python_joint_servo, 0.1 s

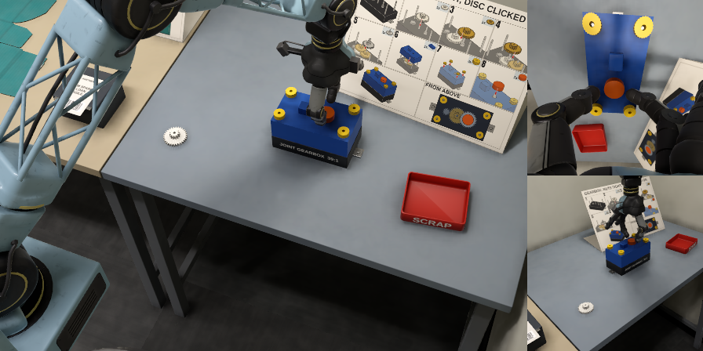R joints 30 41 5 90 -4 50 -24, 716 -332 132, 0 0 -100, 100 0 0, 40, tips 0 -36 175, 30 123 158, 0 27 177, -30 123 158. Torso joints 485. Base. Camera -259 -683 1291, 52 28 -80, 39 -92 -6
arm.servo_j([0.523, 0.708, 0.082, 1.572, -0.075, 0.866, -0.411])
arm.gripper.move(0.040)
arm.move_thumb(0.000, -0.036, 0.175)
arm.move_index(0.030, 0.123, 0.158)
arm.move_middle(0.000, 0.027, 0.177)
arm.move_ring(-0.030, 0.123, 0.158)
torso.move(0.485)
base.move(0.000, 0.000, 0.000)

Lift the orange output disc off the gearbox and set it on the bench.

arm.servo_j([0.521, 0.724, 0.080, 1.580, -0.077, 0.838, -0.410])
arm.gripper.move(0.047)
arm.move_thumb(0.000, -0.036, 0.176)
arm.move_index(0.030, 0.124, 0.157)
arm.move_middle(0.000, 0.035, 0.178)
arm.move_ring(-0.030, 0.124, 0.157)
